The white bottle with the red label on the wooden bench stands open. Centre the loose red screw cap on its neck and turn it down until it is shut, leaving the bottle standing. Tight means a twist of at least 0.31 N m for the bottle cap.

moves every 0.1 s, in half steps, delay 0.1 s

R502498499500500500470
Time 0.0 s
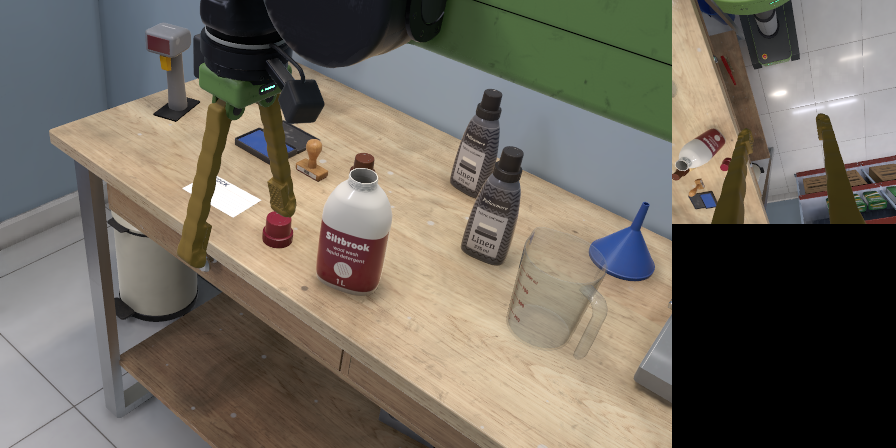C537 R488603379500600500435500424096e602534289

R501502512500494500500
R501510533500486500500
R500518560498478501500
R499524580500468500500
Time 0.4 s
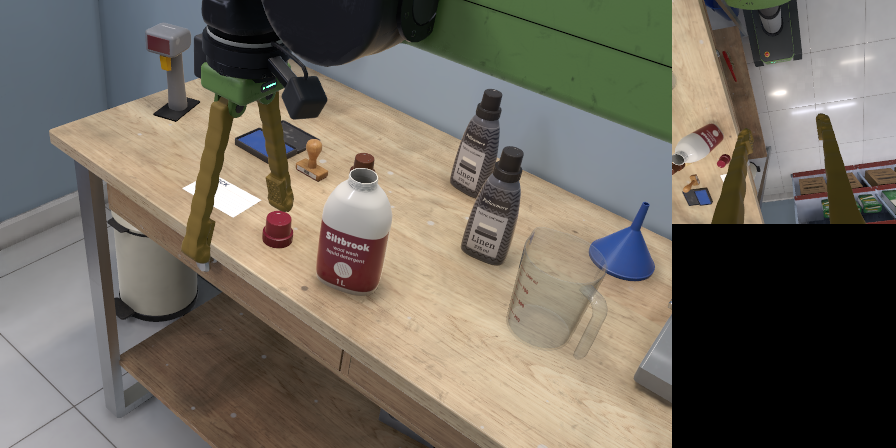C537 R487605384500600500441500419095e600534290

R498530598503462501500
R499532602503462501500
R498532605501462502500
R497532603502462499500
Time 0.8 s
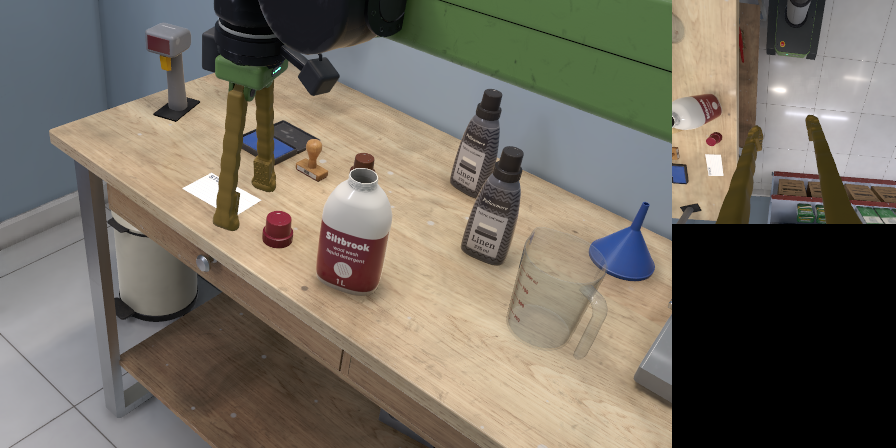C537 R487612405500600499465499406066e590534300

R497532603502462499500
R498530600503462501500
R498532605503460501500
R499532602503460501500
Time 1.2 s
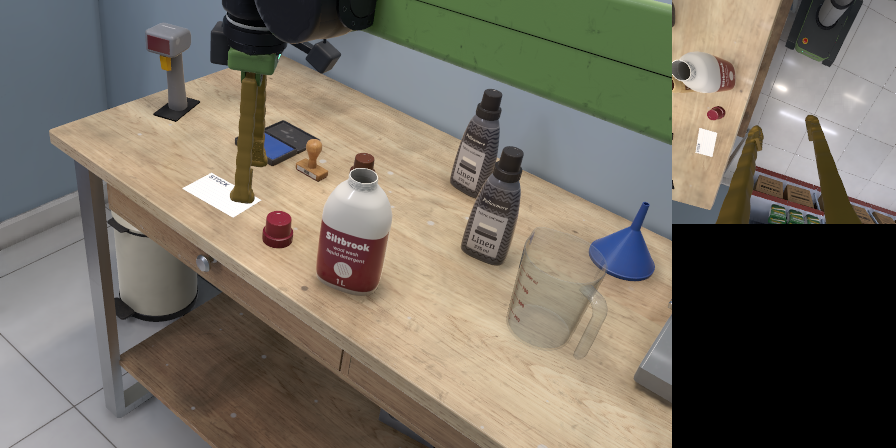C537 R486619428500600499493499400066e579536315

R497534603503462501500
R500536601503462501500
R501538598502462499500
R503542597502462499500
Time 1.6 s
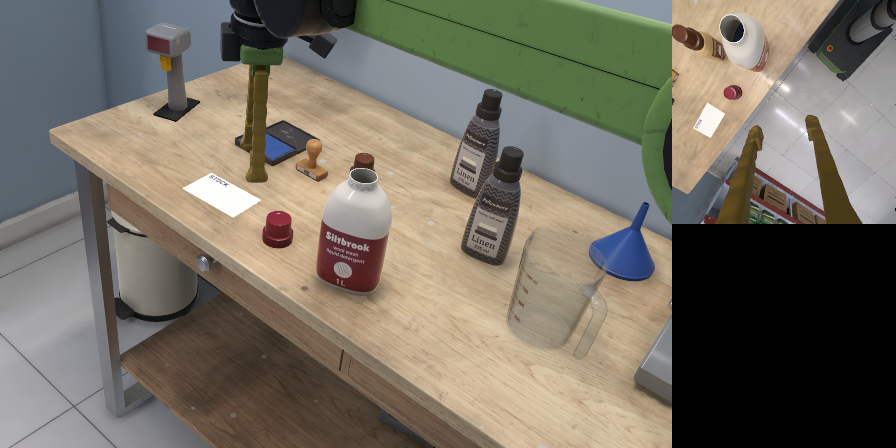C537 R485628451500600499523499403066e570542331

R504550596503460501500
R506554592501460502500
R510560587501462502500
R513568583503462501500
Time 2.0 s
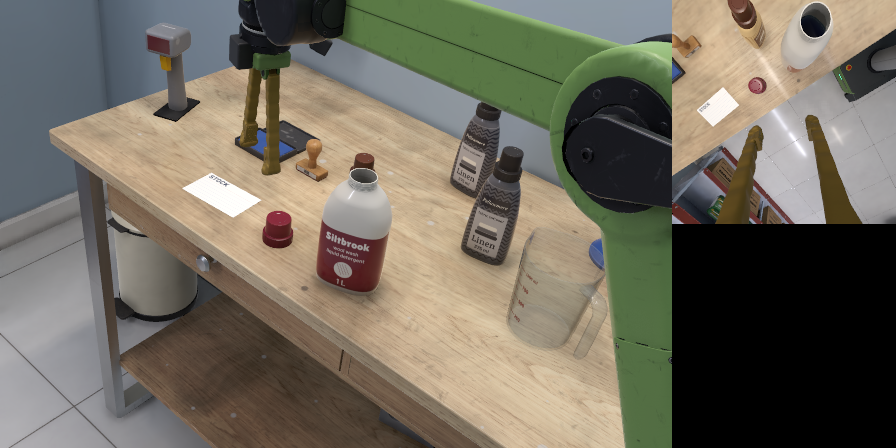C537 R486639471500600499550499414066e562550348

R517574573503462501500
R521580563503462501500
R525584551503462501500
R527586537502462499500
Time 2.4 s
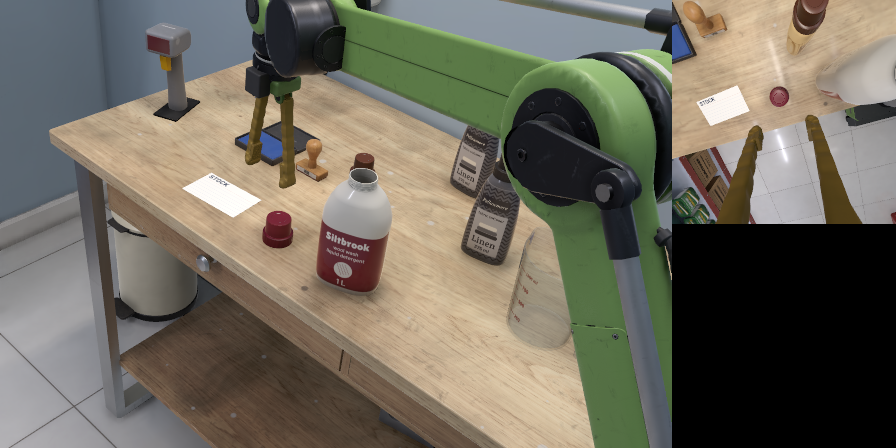C537 R490657487500600499573500431066e559560362

R524574525500466500500
R519556514500474500500
R514530507502484499500
hold
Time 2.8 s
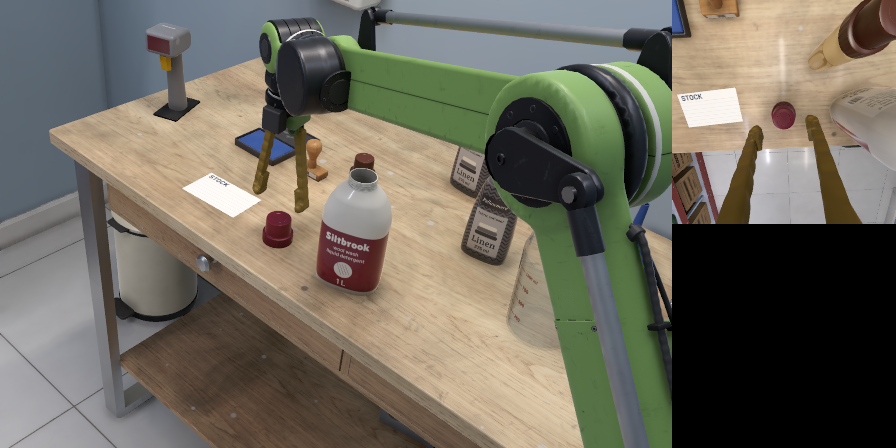C537 R494672492500600499586500450066e558565369

R502498499
hold
hold
hold
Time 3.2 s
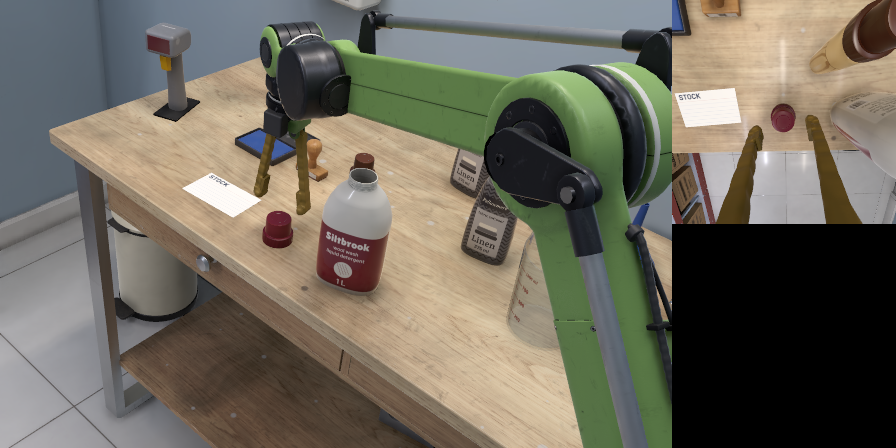C537 R494672492501600500587499451066e558565369

hold
hold
hold
R502496499
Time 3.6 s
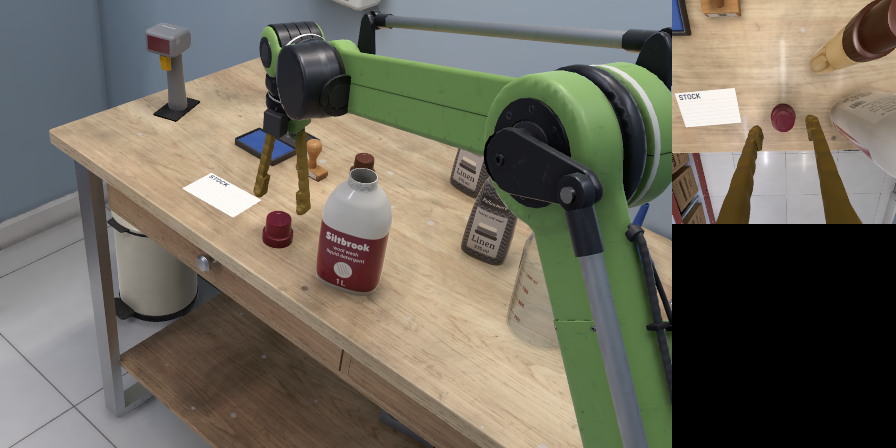C537 R494672492501600500587499451066e558565369

R503496498
R503496498
hold
hold
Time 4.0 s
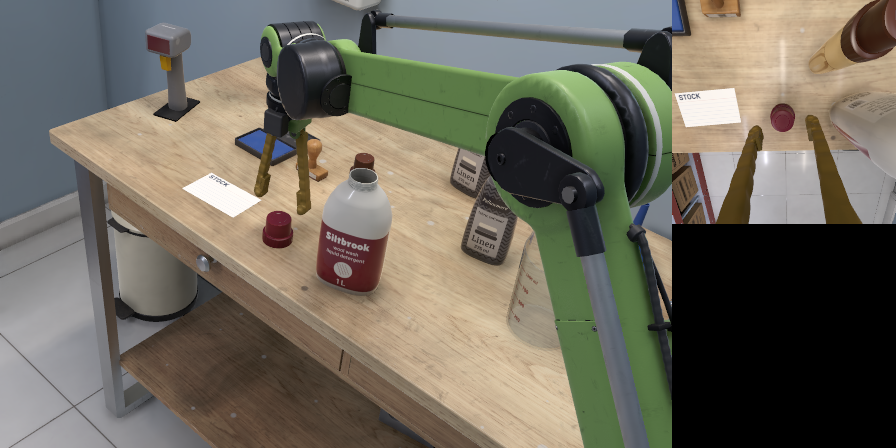C537 R495672492501600500587499451066e558565369

R500514500498500501491
R500532500
R500544500
R502544499
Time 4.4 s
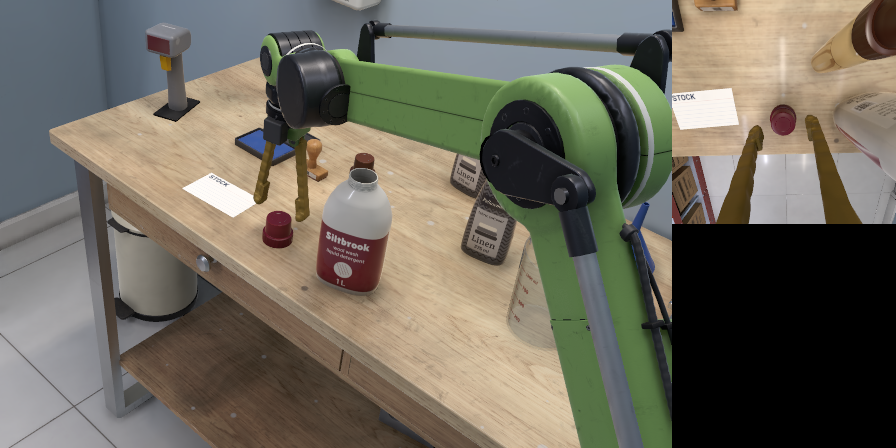C537 R494677492500600499587499451063e557566370

R502542499
R500532500
R502516499
hold
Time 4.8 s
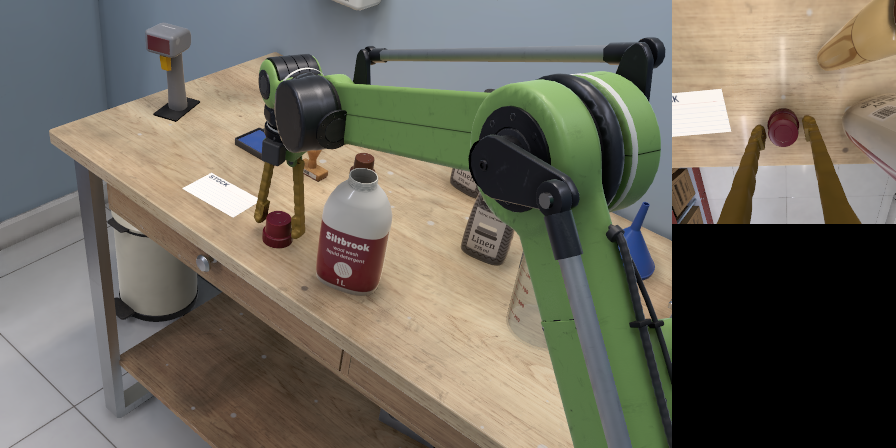C537 R494685492500600499587499451057e556569372

hold
R500496500501500502460
R500498500501500502460
R502498499502500499460
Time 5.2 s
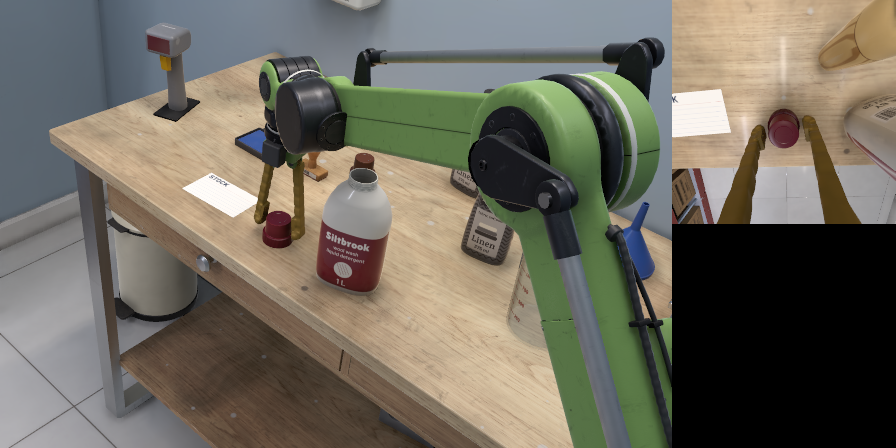C537 R494685492500600500587500451057e556569373

R502498499502500499460
R502496499500500500460
R502496499498500501490
R502498499500500500490
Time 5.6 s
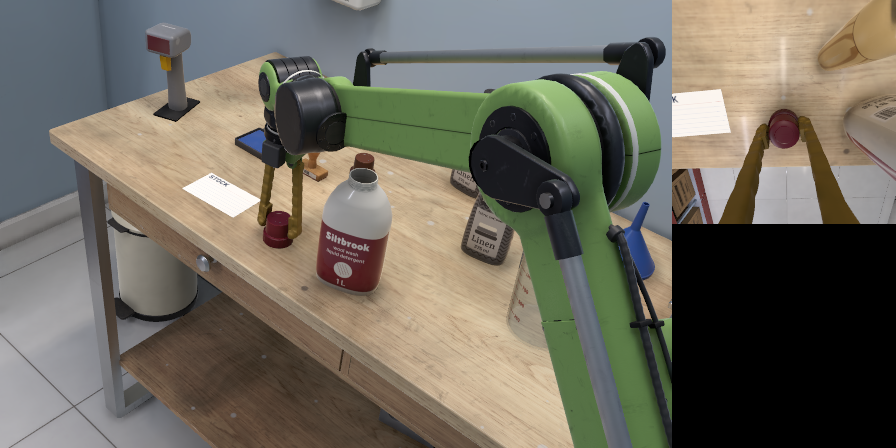C537 R494685492500600500587500451043e556569372

R502498499500500500490
hold
hold
hold
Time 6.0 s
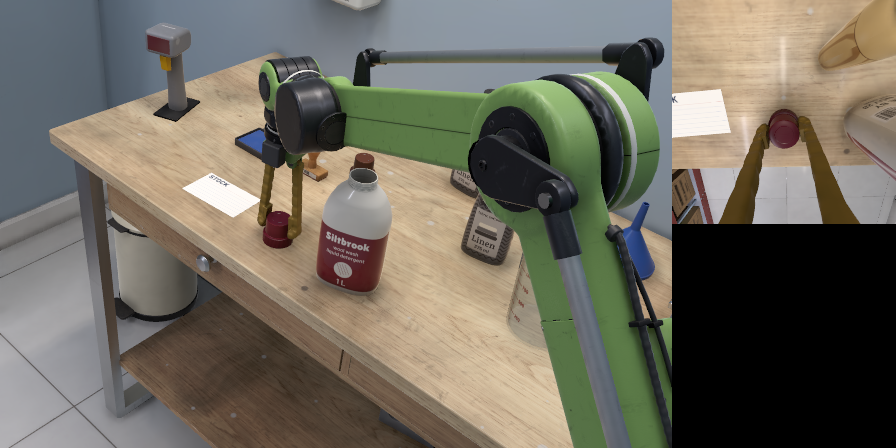C537 R494686492500600500587500451043e556569373

hold
hold
R502474496
R504448495500498500500
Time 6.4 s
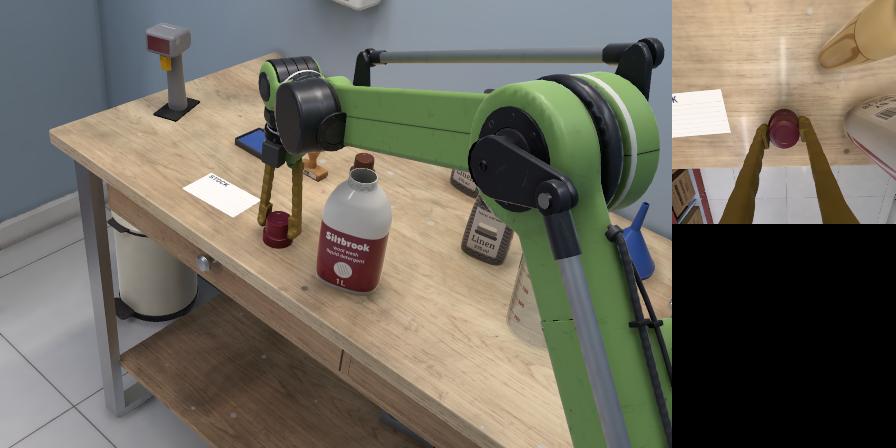C537 R494685492500600500587500451042e556569373

R507420493500494500500
R509402492500488500500
R510390486501480502500
R512388482501472502500
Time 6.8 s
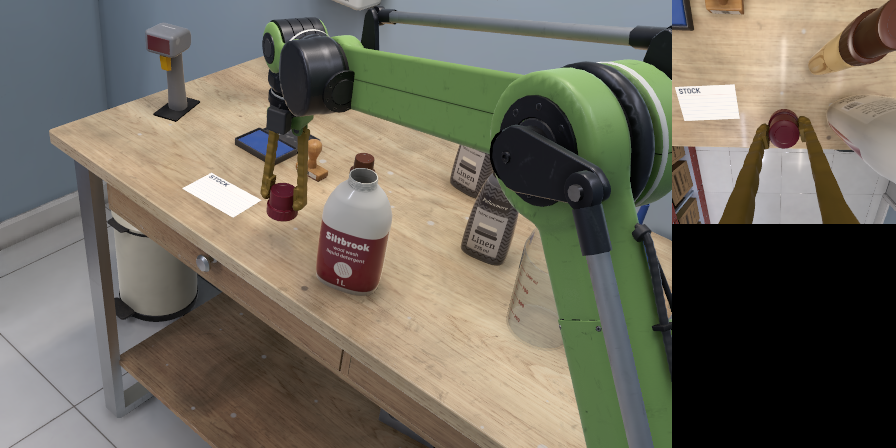C537 R495667490500600499590499457042e559564368

R517390479500470500500
R520392472500470500500
R528398462502470499500
R534404453502470499500
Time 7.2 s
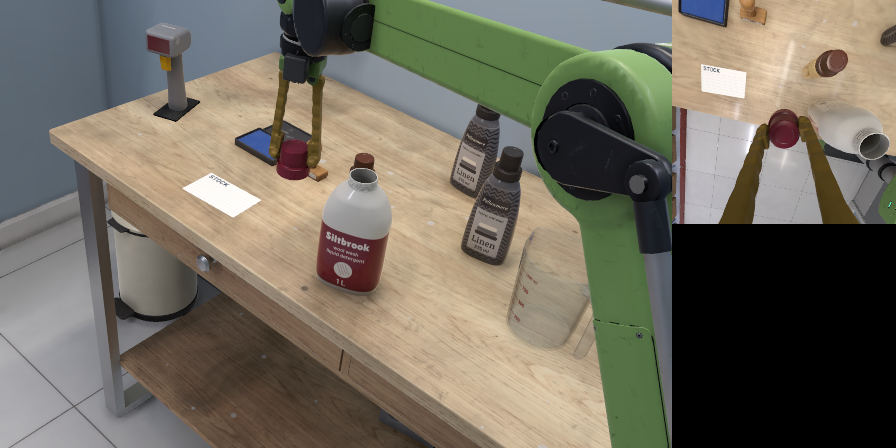C537 R499644485500600500597500478042e563557359

R543416442500470500500
R551432429498470501500
R557456420498470501500
R558478422500472500500
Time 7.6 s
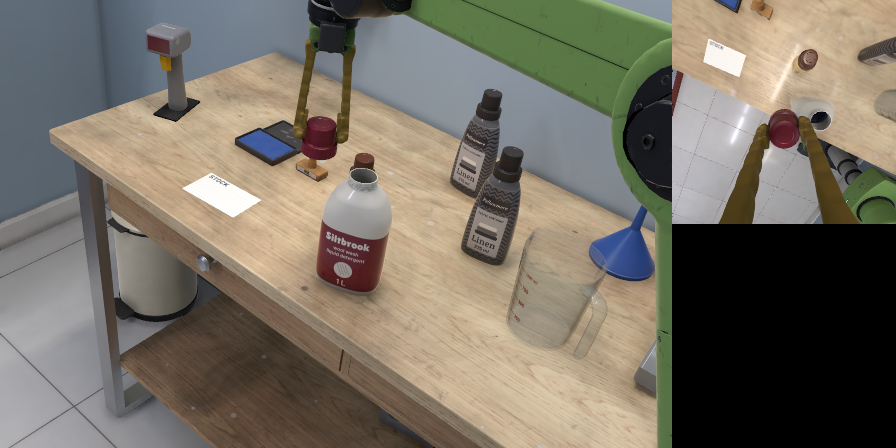C537 R508628472500600500600500500042e571547345

R546494440500478500500
R531498457499484498500
R516500477
hold
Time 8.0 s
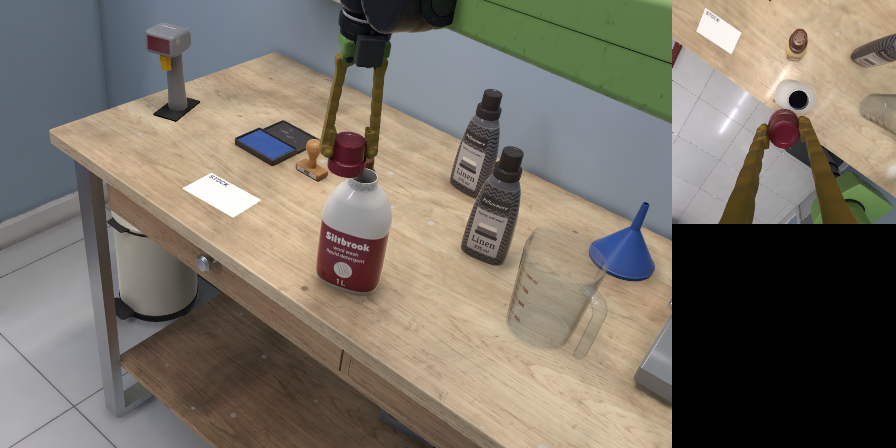C537 R517627460500600500599500515042e578540331

hold
hold
hold
R503498498500498500500
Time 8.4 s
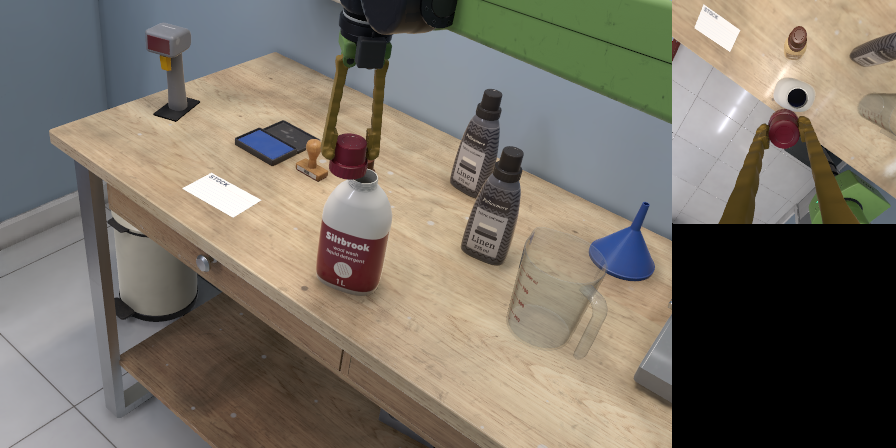C537 R517627460500600500599500515042e579540330

hold
hold
hold
R512506514
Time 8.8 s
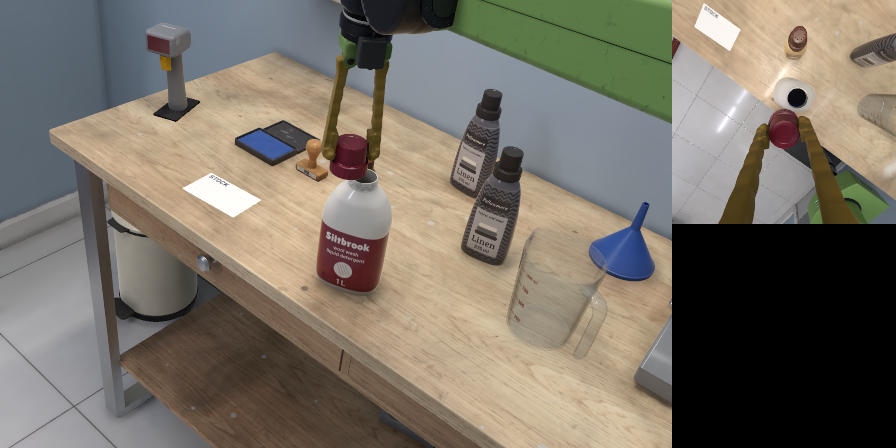C537 R517627460501600500599499516042e579540330

R523512528
R529518536
R528518534
R523520528
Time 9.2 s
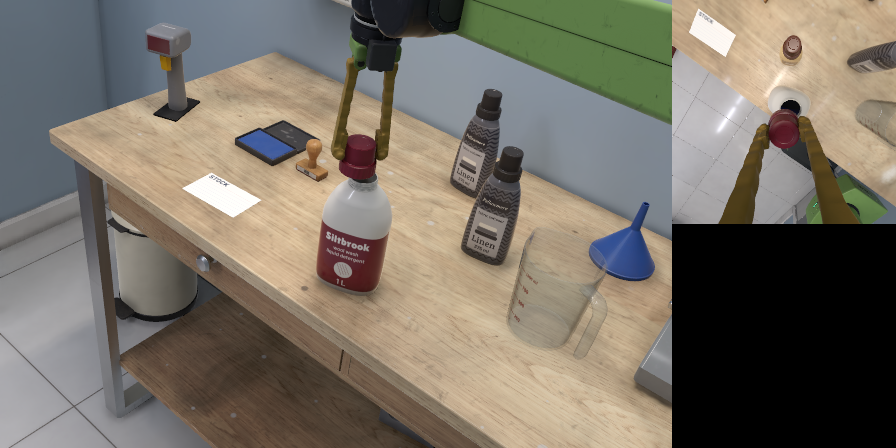C537 R521630466500600500599500516042e578541334

R517518518
R509514506
R506512501
R502512499
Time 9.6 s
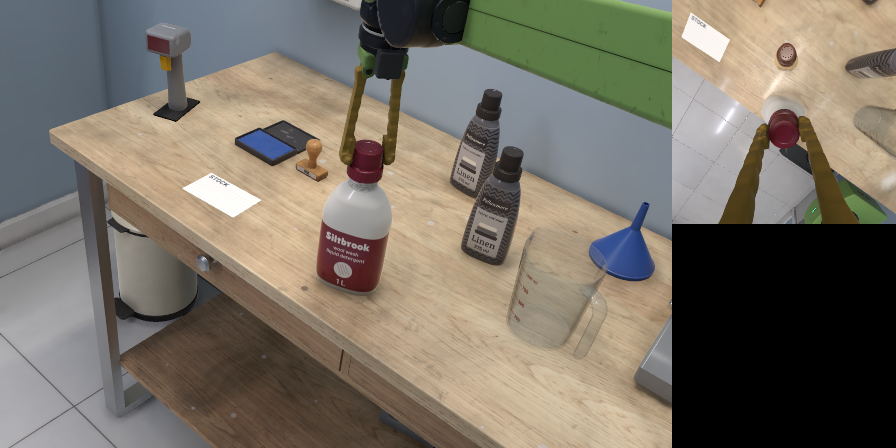C537 R524634469500600500599500516042e578543337

R502510499
R502506499
hold
hold
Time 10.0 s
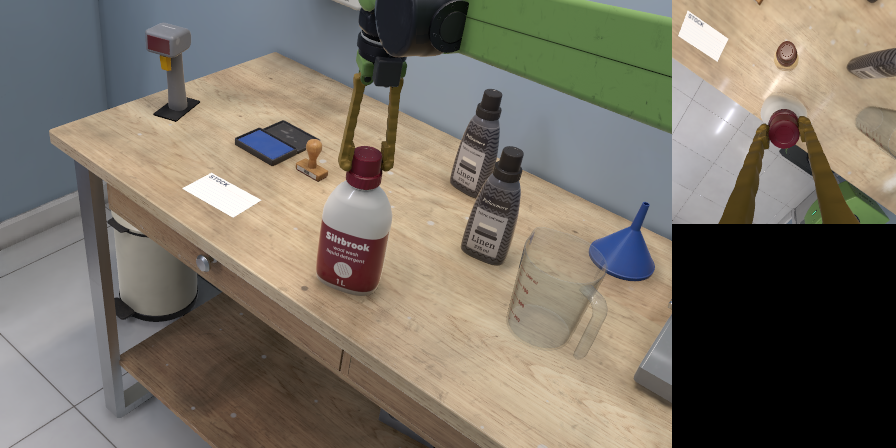C537 R524637469501600500599499516042e578543338

hold
R502502499
R502508499
R502510499
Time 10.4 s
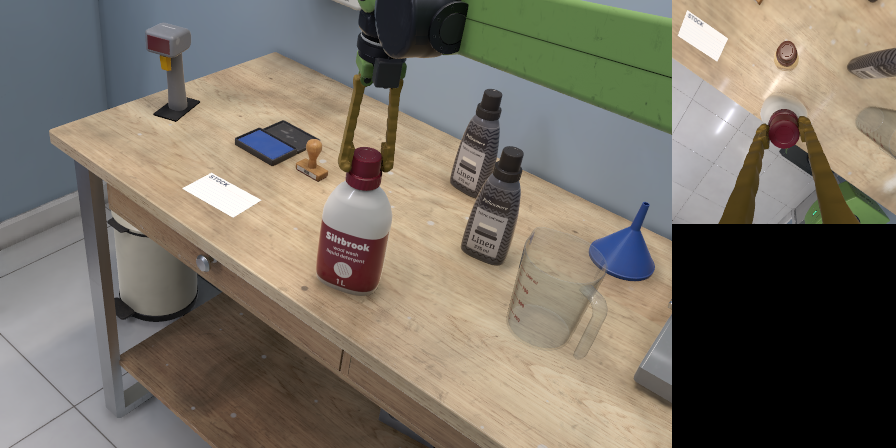C537 R524637469501600500599499516043e578543338

R502514499500508500500
R502516499500540500500
R503516501500574500500
R503516501498592501500
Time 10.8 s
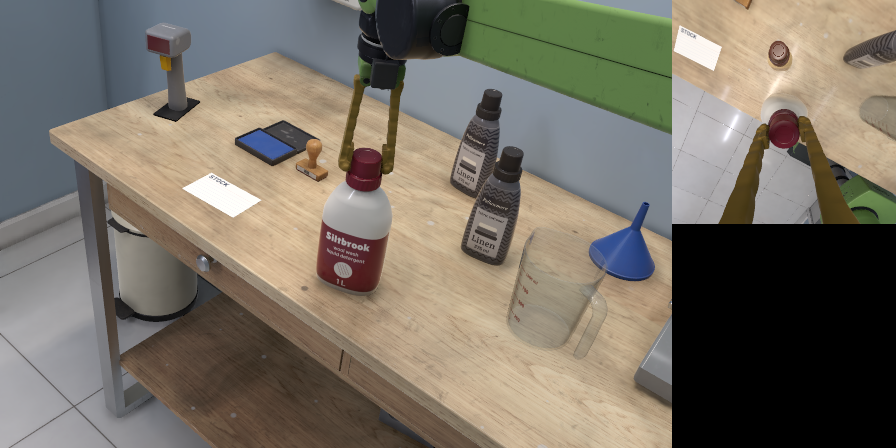C537 R524637469500600500600500496042e578543338

R502516499500596500500
R502516499500596500500
R502516499498596501500
R502516499500596500500
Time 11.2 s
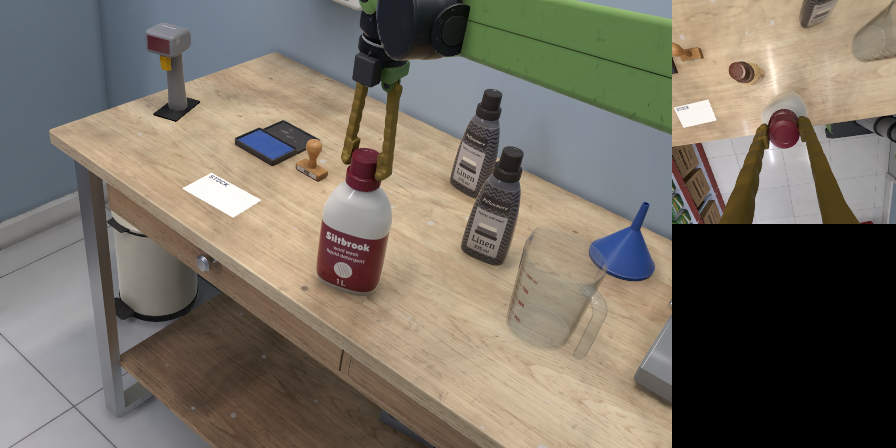C537 R524637469500600500574500433042e578543338

R502516499500596500500
R502516499498596501500
R502516499500596500500
R502516499500596500500
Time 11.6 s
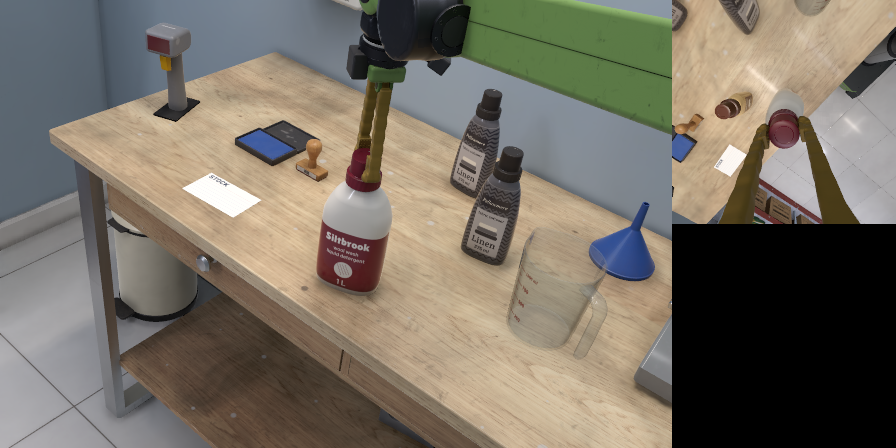C537 R524638469500600500513500401042e578543338

R502516499498596501500
R502516499500596500500
R502516499500598500500
R503516501498596501500
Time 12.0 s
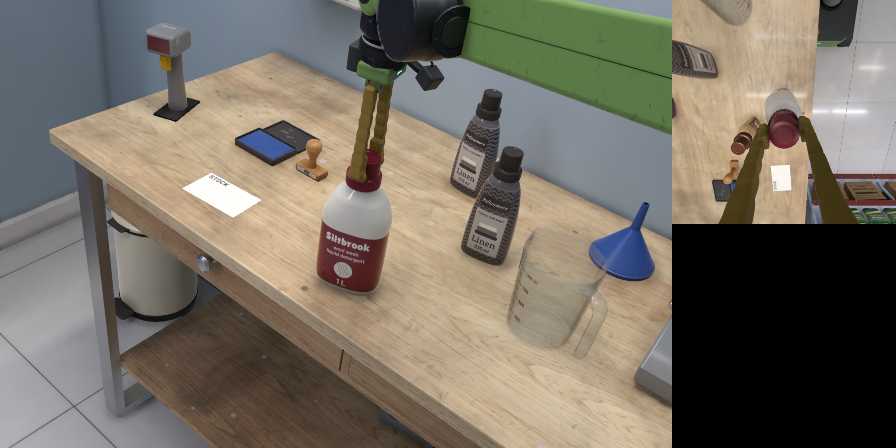C537 R524638469500600500445500417042e578543338

R503516501500596500500
R501516502500596500500
R501516502498596501500
R503516501500596500500
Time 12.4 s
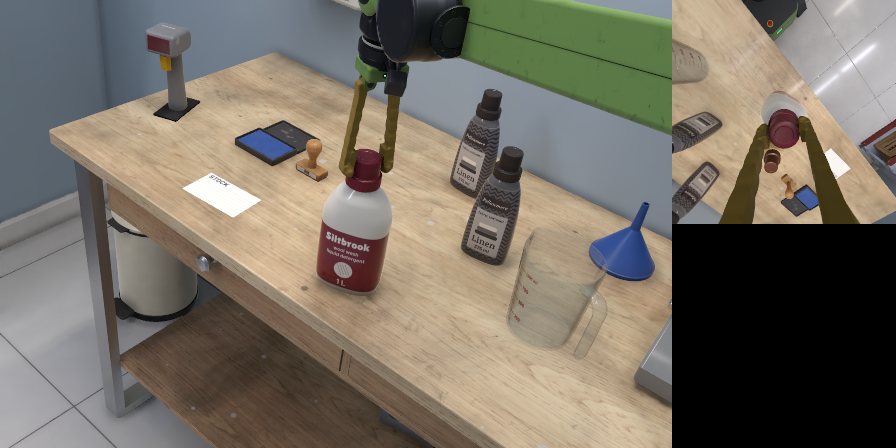C537 R524638468500600500404500473042e578543338

R503516501500596500500
R503516501500596500500
R503516501500596500500
R503516501500598500500
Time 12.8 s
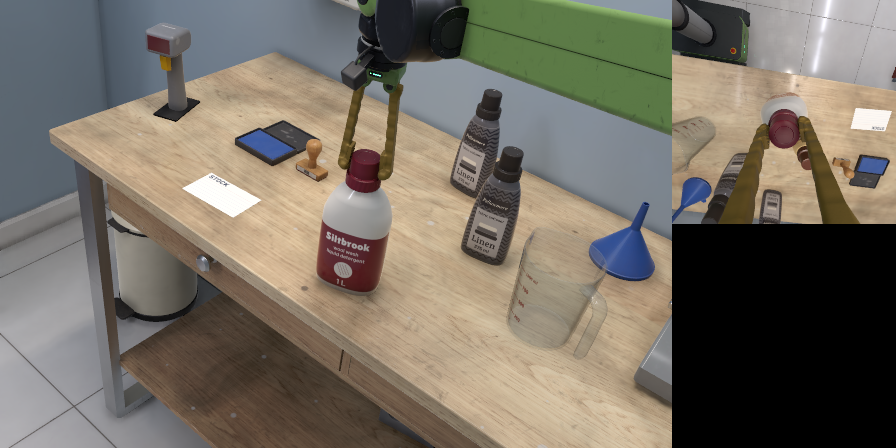C537 R524638468500600500409500542042e578543338

R503516501500598500500
R503516501500596500500
R503516501500596500500
R503516501500596500500
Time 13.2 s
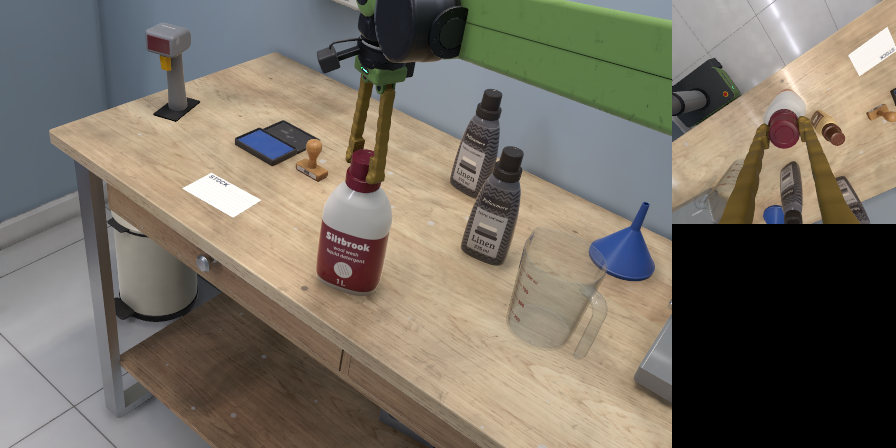C537 R524638469500600500459500591042e578543338

R503516501500596500500
R503516501500596500500
R503516501500596500500
R503516501500596500500
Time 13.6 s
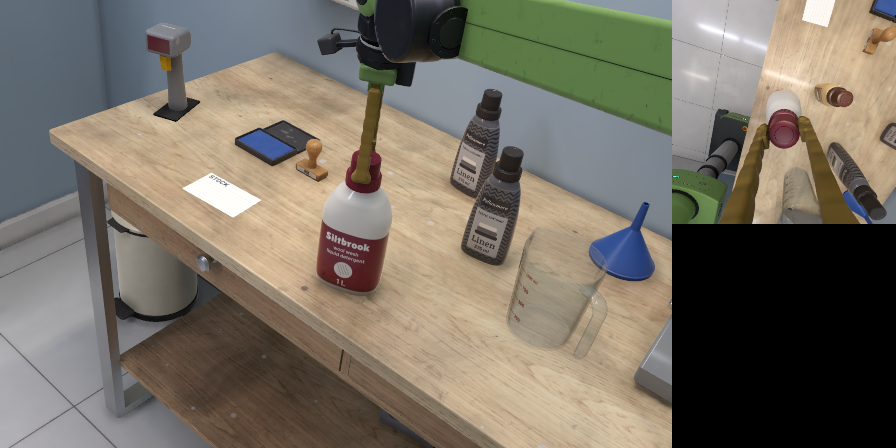C537 R524638469500600500528500596042e578543338

R503518501500596500500
R503516501500590500500
R503510501500558500500
R502502499
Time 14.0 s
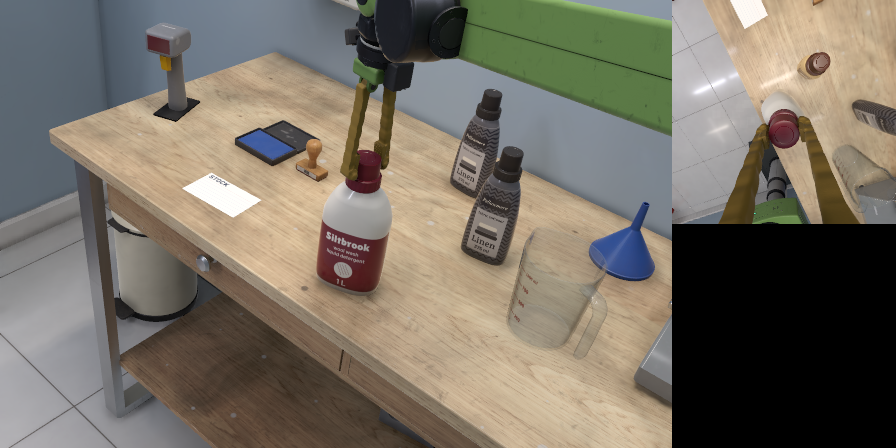C537 R524638469500600500581500559042e578543338

R502500499
R502498499500502500515
hold
hold
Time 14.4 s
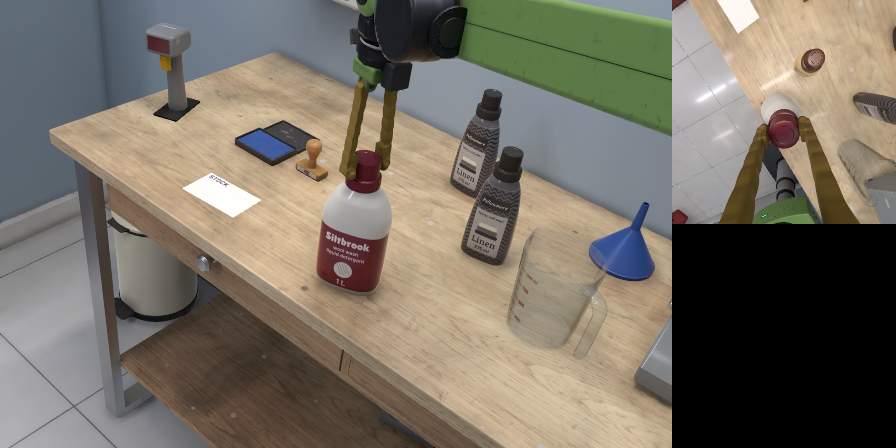C537 R524638469500600500583500556045e578543338

hold
hold
hold
R502498499500492500500
